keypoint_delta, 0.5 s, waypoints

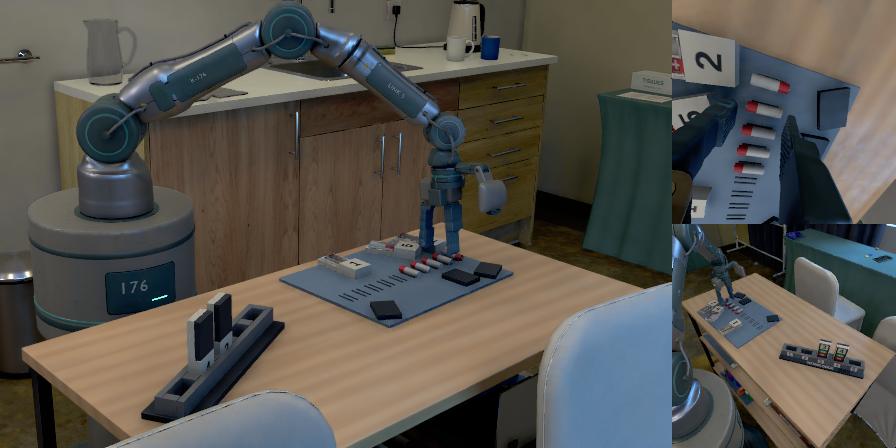R 259 648 1780, 11 99 -11, 70 -16 -70, 57. Base. Camera 697, 1 32 95, 100 -2 0

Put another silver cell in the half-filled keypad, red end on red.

R501521500 B500500500
